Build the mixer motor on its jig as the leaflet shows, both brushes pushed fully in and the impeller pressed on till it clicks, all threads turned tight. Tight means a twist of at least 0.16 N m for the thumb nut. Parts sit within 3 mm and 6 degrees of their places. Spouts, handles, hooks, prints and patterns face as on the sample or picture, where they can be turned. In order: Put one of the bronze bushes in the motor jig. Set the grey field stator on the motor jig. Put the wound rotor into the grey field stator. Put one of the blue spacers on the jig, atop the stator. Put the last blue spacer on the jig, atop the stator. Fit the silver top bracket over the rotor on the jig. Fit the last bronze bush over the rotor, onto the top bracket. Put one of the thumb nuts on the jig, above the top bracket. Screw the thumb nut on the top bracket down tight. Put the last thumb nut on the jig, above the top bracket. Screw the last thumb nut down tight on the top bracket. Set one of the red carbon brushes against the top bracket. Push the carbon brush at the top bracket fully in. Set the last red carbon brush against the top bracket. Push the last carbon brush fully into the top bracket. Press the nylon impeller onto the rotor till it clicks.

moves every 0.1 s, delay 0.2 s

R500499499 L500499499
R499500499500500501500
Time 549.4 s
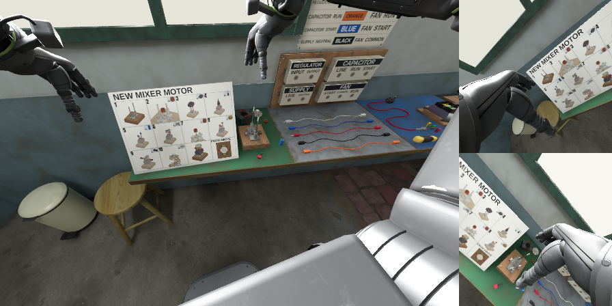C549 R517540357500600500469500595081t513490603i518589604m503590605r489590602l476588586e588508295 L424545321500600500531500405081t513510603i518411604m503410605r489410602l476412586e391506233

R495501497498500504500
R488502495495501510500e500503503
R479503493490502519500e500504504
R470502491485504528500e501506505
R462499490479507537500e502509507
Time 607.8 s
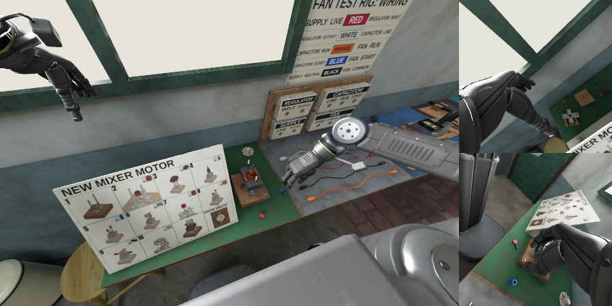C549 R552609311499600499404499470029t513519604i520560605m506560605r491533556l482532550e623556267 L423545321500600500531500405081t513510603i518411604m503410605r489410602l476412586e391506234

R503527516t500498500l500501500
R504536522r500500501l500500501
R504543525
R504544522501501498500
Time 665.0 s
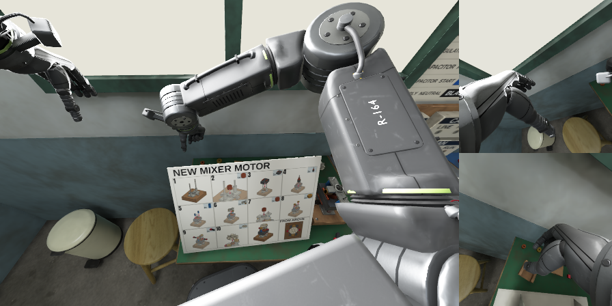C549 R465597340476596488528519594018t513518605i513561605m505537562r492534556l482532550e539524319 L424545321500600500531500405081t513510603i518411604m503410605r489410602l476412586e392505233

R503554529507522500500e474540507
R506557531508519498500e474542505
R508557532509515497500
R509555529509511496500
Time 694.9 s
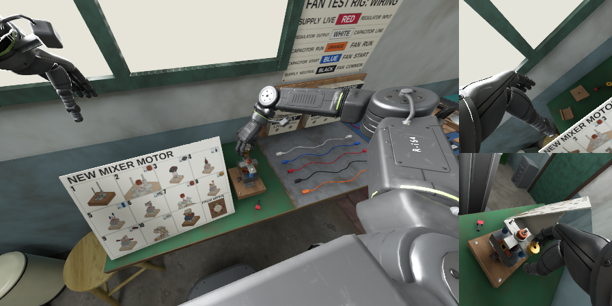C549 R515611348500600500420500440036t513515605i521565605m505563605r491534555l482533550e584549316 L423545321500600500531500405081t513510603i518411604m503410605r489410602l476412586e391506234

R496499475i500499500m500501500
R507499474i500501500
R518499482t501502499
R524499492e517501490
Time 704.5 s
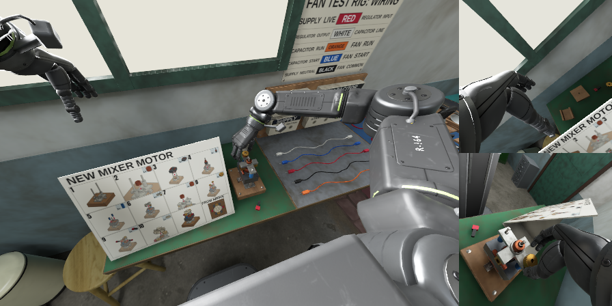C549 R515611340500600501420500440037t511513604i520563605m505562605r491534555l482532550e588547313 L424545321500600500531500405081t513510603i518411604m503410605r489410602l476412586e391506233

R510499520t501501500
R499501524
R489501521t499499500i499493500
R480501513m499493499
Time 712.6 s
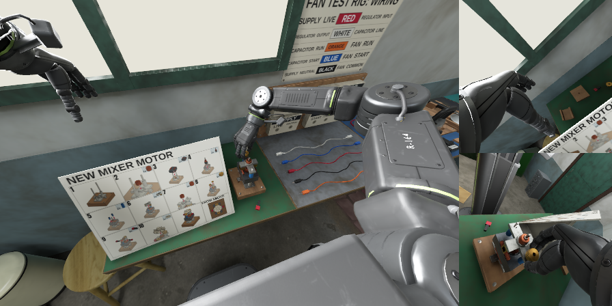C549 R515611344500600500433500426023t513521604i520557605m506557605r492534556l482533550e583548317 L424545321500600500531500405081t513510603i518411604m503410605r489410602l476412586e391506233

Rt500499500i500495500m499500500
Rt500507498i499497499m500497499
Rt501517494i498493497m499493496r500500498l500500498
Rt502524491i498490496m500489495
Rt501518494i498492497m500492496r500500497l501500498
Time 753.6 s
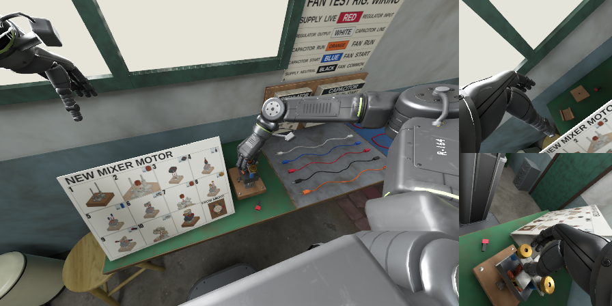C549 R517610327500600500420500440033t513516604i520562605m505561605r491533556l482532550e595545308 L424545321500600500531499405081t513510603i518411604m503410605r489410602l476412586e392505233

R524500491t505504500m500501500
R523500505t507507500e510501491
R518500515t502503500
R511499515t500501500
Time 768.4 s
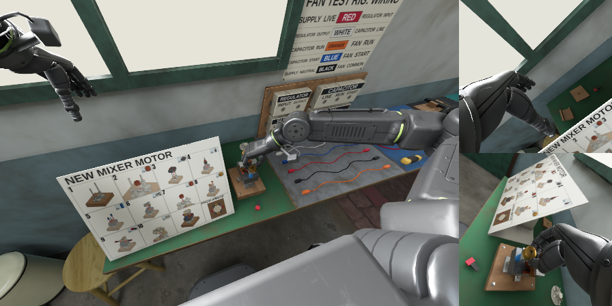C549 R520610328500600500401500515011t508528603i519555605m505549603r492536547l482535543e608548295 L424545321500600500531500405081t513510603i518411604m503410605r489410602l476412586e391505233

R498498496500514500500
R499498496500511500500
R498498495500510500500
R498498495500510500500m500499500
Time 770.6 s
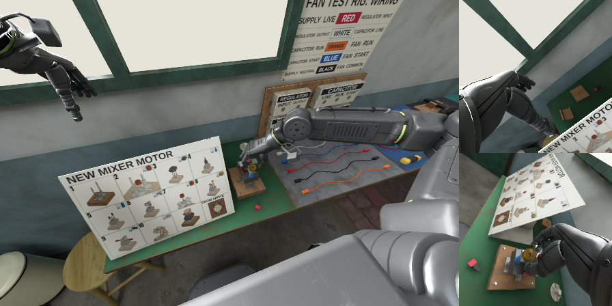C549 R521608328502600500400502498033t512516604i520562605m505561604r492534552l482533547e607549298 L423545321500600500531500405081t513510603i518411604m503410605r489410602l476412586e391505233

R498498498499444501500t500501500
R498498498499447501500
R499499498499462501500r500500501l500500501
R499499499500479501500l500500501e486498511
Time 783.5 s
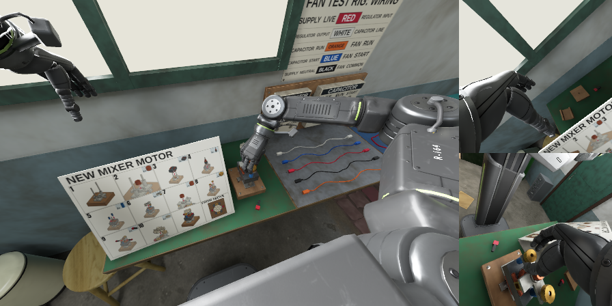C549 R520610327501600499434500425033t513517604i520562606m505562606r492534556l482532550e595550310 L424545321500600500531500405081t513510603i518411604m503410605r489410602l476412586e391505233

hold
hold
Rt500503500i500497500m500496500
Rt500505500i500494500m500494500
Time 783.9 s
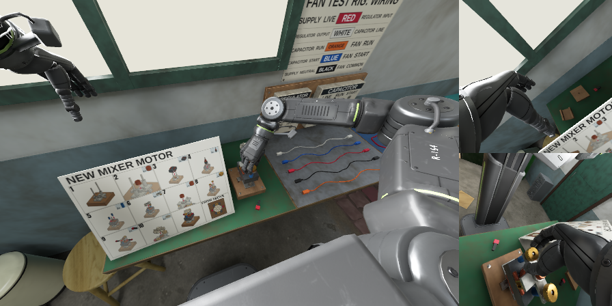C549 R520610327501600499434500425033t513517604i520562606m505562606r492534556l482532550e595551310 L424545321500600500531500405081t513510603i518411604m503410605r489410602l476412586e391505233

Rt500505500m500494500
Rt500505500i500494500m500494500
Rt500504500i500499500m500494500
Rt500504500m500499499
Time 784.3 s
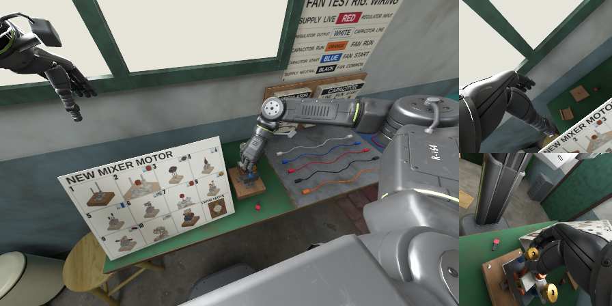C549 R520610327501600499434500425022t513522604i520557606m505556606r492534556l482532550e595551310 L424545321500600500531500405081t513510603i518411604m503410605r489410602l476412586e391505233

Rt500504499i499495499m500496498
Rt501515495i498489497m500491496r499500498l500501499
R500500499t502521492i498486495m500487494l501500498
Rt503523491i498485495m500486494r500500497
Rt503524490i498485495m499486494l501500498
Rm499486494r500500498l500500498
R500499499500502500500t503525490r500500498l500500498
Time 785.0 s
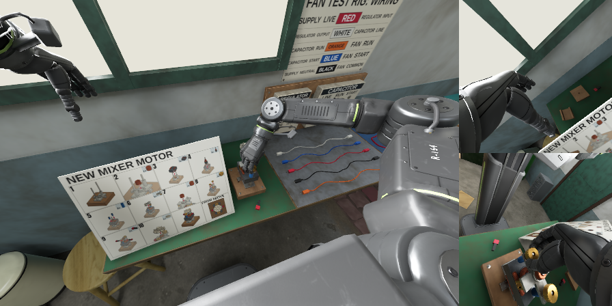C549 R520611327501600499434500425017t512525604i521555605m505554605r492534553l483533547e595551310 L424545321500600500531500405081t513510603i518411604m503410605r489410602l476412586e391505233

R500499499500509500500t504526488i497484494m500485493r500500498l500500498
R500499499500517500500t504528488r500500498
R500499499500524500500r500500498l500500498e513497489
R500499499501527500500r500500498l500501498
R501499499501528500500t506525490i497486495m500487494r500501498
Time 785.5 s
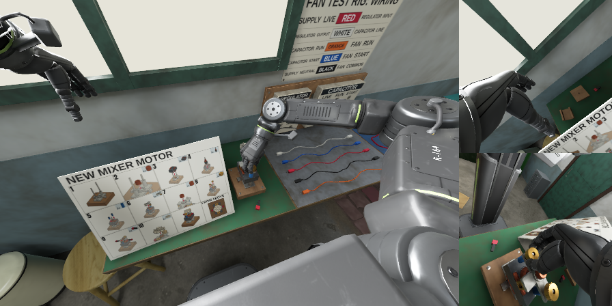C549 R520611327501600499426500433016t511525604i521555605m505553605r492534550l482533545e597551308 L424545321500600500531500405081t513510603i518411604m503410605r489410602l476412586e391505233

R500499500501528500500t507521492i498488496m500488495
R500499500500528500500t509524491i498487496m499486494l500501499
R500499500500528500500t511526489i497486495m499484493r499501499
R500499500500528500500t512528488i496485495
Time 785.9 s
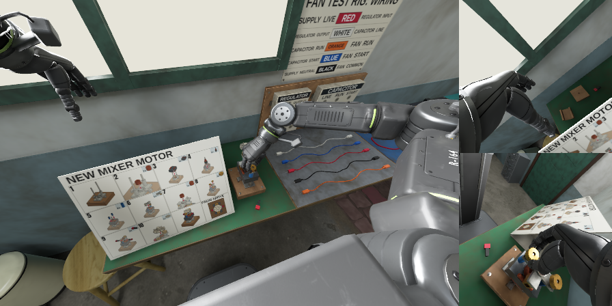C549 R520611327501600499409501459016t507525603i521553605m506554605r492535548l482534543e603550303 L423545321500600500531500405081t513510603i518411604m503410605r489410602l476412586e391505234

R500499500501527500500t514527488m499483492l500501500
R500499500501520501500t516527488r500501499
R500500500500494500500t518527488
Rt519528487
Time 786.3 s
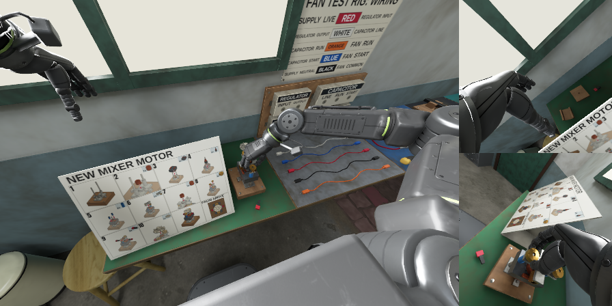C549 R520611327501600499401501488014t504526603i521552605m505554605r491535547l482535543e607551299 L423545321500600500531500405081t513510603i518411604m503410605r489410602l476412586e391505234

hold
hold
Rt517529486i497486494m500484492
R500499500t511519494i498491497m500490496
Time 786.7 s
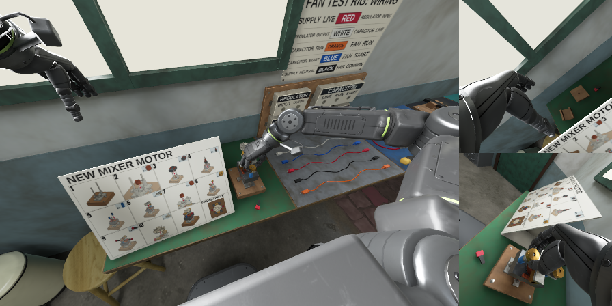C549 R520611327501600498402501480015t507525604i521552605m504553605r491536547l482535543e605551300 L423545321500600500531500405081t513510603i518411604m503410605r489410602l476412586e391505234

R500498500t502503500i500498500m500498500
R500496500t499499500i500501500m500501500
R500495500t500499500i499501500m500501500
R500494500t500499499i499502499m500501499
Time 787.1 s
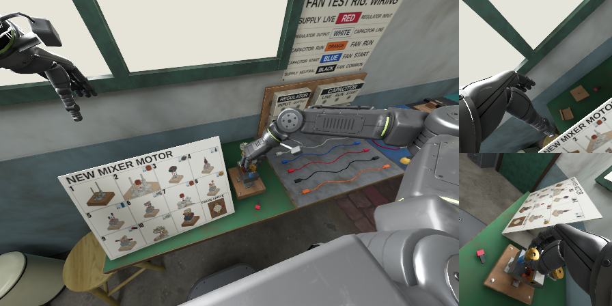C549 R520610327501600499402501479018t507524604i521553606m505555606r491536547l482535543e605551300 L423545321500600500531500405081t513510603i518411604m503410605r489410602l476412586e391505234

R500493499t500498499i499502499m499502499
R500493498t502493500i499506500m500506500r500499502l500499502
R500492498t503494501i499507500m500506500r500499503
R500489498t504496501i500505500m501504500r500497504l501498505
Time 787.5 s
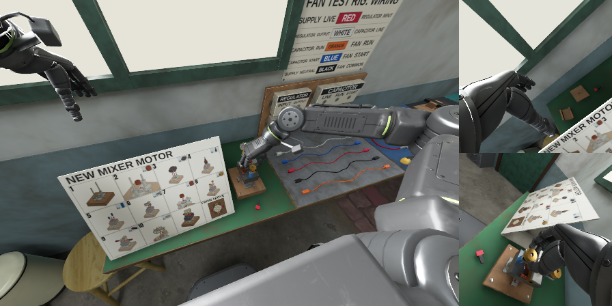C549 R520609327501600499402501479022t507522603i521557605m504557605r491536547l482535543e605550300 L423545321500600500531500405081t513510603i518411604m503410605r489410602l476412586e391505233

R500484498t503499501i500501500r500499505l500499502
R500481499l501498503
R500482499t502500500r500501503l501499502
R500486499r500500502l501499502
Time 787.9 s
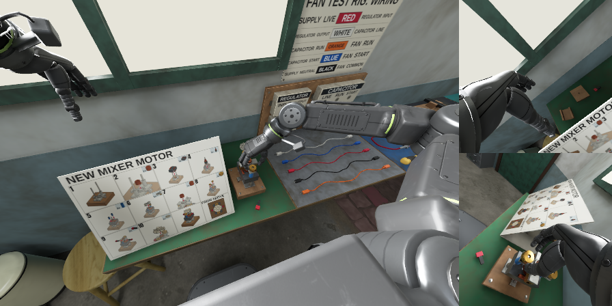C549 R520605327501600499402501479033t511516604i520562605m505562605r492534552l482533547e606549299 L423545321500600500531500405081t513510603i518411604m503410605r489410602l476412586e391505233

Rr500500502
Rl500500501
hold
hold
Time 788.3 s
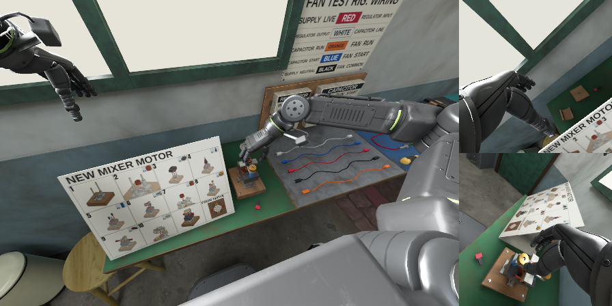C549 R520601327502600499402501479033t513517604i520562605m505562605r492534555l482532549e606549299 L423545321500600500531500405081t513510603i518411604m503410605r489410602l476412586e391505233

Ri500501500
Rt500496501i499506501m500493496
Rt500486501i497516501m499482485
Rt500478500i495522499m500476468
Rt500478498i495520497m500484468
Ri495512497m501494475l500500501
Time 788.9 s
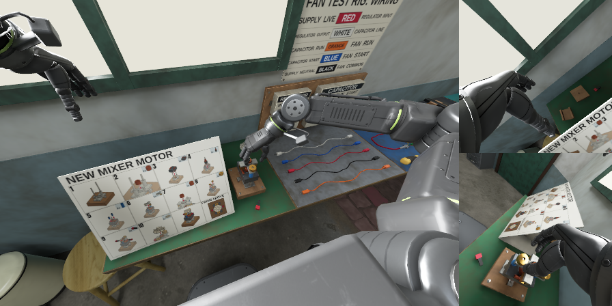C549 R520601327502600499402501479040t513508606i518573607m504548595r492534555l482532549e606549299 L423545321500600500531500405081t513510603i518411604m503410605r489410602l476412586e391505233

Rt500493498m501498490
Ri499502500m500499494
hold
hold
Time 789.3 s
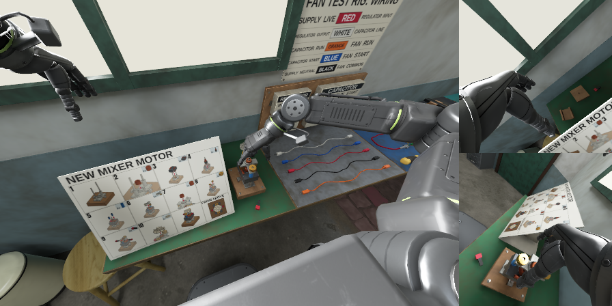C549 R520601327502600499402501479060t512490603i513589604m505537566r492534555l482532550e606549299 L423545321500600500531500405081t513510603i518411604m503410605r489410602l476412586e391505233

R498496503t500510502i500489502m500500499
R495493508500501500500t500515501i500488501
R489492521500501499500t500515501i500489501e485491515
R482494534501500498500t500511500i500490500e473489525
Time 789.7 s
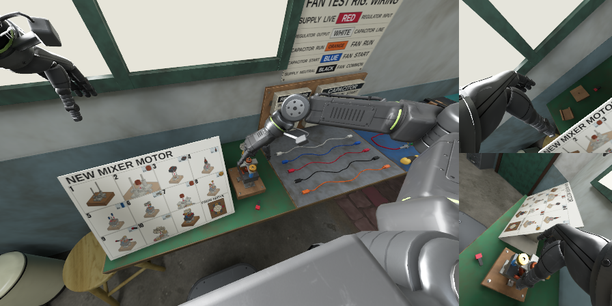C549 R520600327502600499402501479053t513494604i513583605m505536563r492534555l482532550e605548300 L423545321500600500531500405081t513510603i518411604m503410605r489410602l476412586e391505233

R474499545t500504500e462492533
R466505550501499498500t501514499i501483499m500500498r500500498l500501498e453496537
R459513548t500502500i500498500m500500499r500499500l500501500e447500537
R453520543502499499500t500510499i500492499r500500499l500500499
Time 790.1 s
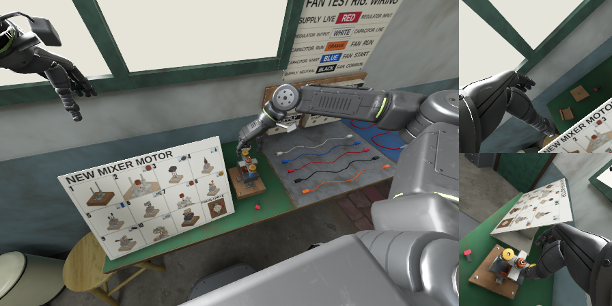C549 R514599339503600499402503479033t513507605i513570606m505536563r492534555l482532550e595545309 L423545321500600500531500405081t513510603i518411604m503410605r489410602l476412586e391505233

R449526536t499495500i499506500m500500501r500500501l500500501
R447530530t500496500
R444532523
R442533518e437520518
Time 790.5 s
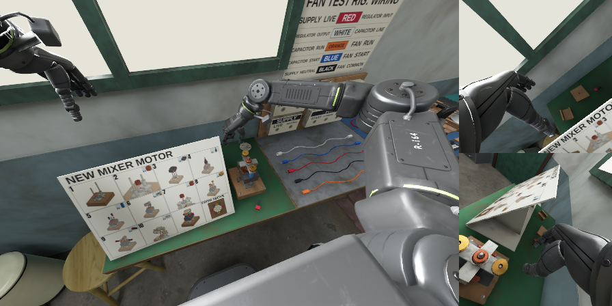C549 R499605353505600499402504478025t513513604i513566605m505536562r492534555l482533550e576548320 L424545321500600500531500405081t513510603i518411604m503410605r489410602l476412586e391505233

R440533509501499501500e438520513
R439532502501499502500
R440533494
R444536490501499503500
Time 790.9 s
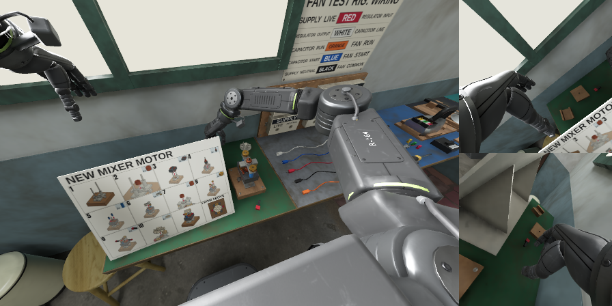C549 R481616359504600499403504478031t513510604i513569605m505536562r492534555l482533550e556554325 L424545321500600500531500405081t513510603i518411604m503410605r489410602l476412586e391505233

R456542489501499503500
R468545491501499503500
R482540494501500503500e476527494
R492531496
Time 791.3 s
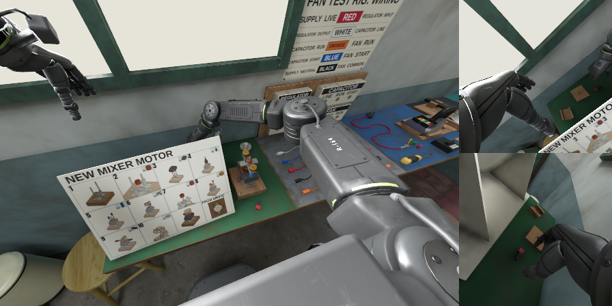C549 R464628357502600499403502476031t513509604i513569605m505536562r492534555l482533550e542564324 L424544321500600500531500405081t513510603i518411604m503410605r489410602l476412586e392505233

R498518498
hold
hold
hold
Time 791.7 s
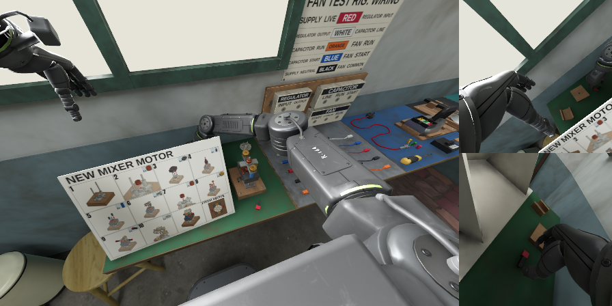C549 R460638356500600500403500477031t513509604i513569605m505536562r492534555l482533550e539569323 L424545321500600500531500405081t513510603i518411604m503410605r489410602l476412586e392505233

hold
hold
hold
R502499499
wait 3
R501504498
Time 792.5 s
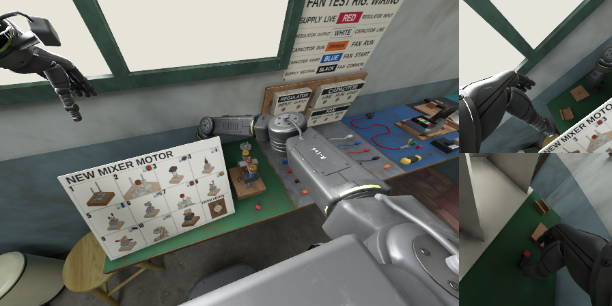C549 R460638356500600500403500477031t513509604i513569605m505536562r492534555l482533550e539569323 L424545321500600500531500405081t513510603i518411604m503410605r489410602l476412586e392505233

R501509498
R501514499
R501517499t500504500i500497500
R501515499t500506500i500495500
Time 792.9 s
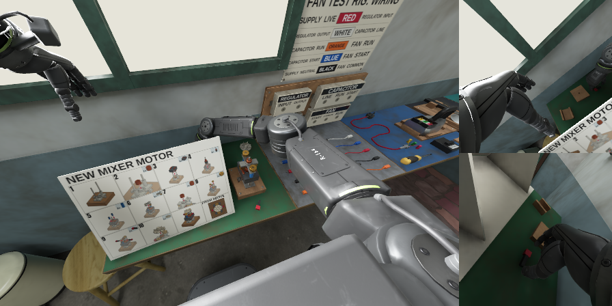C549 R460641356500600500403500477031t513509604i513569605m505536562r492534555l482533550e538571323 L424545321500600500531500405081t513510603i518411604m503410605r489410602l476412586e392505233

R501512498i500495500
R501507499t500505500i500495500
Rt500504500i500495500
Rt500504500i500495500
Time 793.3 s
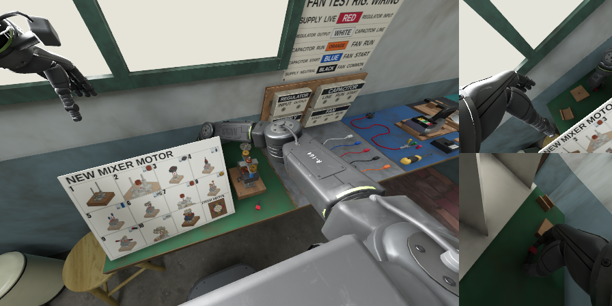C549 R460645356500600500403500477023t513515604i513564605m505536562r492534555l482533550e537574322 L424545321500600500531500405081t513510603i518411604m503410605r489410602l476412586e392505233

Rt500502500i500497500
Rt500506499i501493499m500500498r500500499l501500499
Rt500511498i501489498m500500497r500500497l501500498
Ri501488498
Rt501512497i501487497m500500497l501500498
Rr500500498l501500498
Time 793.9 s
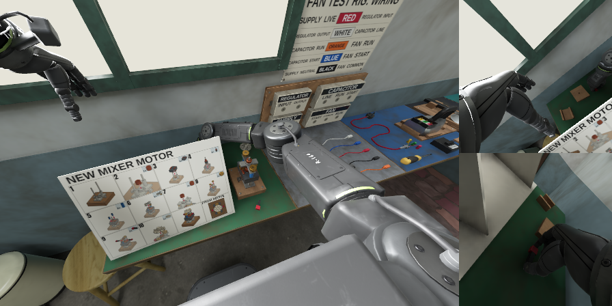C549 R460646356500600500403500477020t513517604i513562605m505536559r492534553l482533548e537574322 L424545321500600500531500405081t513510603i518411604m503410605r489410602l476412586e392505233

Rm500500497r500500498
Rr500500498l500500498
hold
R501496499m500500498r500500498l500500498
R502491499
R508484500500501500500
R518477503500502500500i502488498m500501498r500501498l500501499
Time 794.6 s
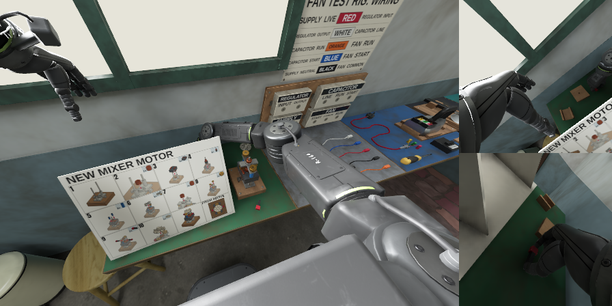C549 R460645356500600500403500477020t513517604i512562605m505537555r492534550l482533545e537574322 L424545321500600500531500405081t513510603i518411604m503410605r489410602l476412586e392505233

R531472507500505499500
R544470510500508499500e545474506
R554471511500511499500e552473504
R561473512500513499500e557472499
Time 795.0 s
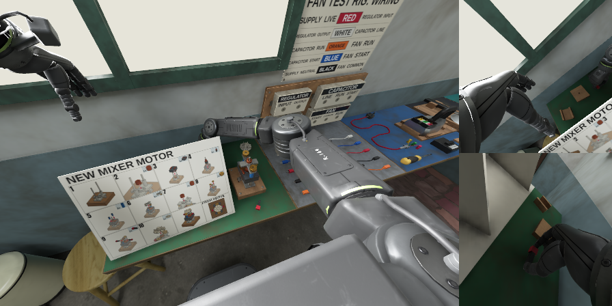C549 R467638358501600500402501480020t513517604i513562605m505537553r492534548l482534544e547568324 L424545321500600500531500405081t513510603i518411604m503410605r489410602l476412586e392505233

R565477510499516499500e558476495
R566482509499518499500e556478491
R567487506499520499500e556481486 Le501500502
R567492504500521499500e554484483
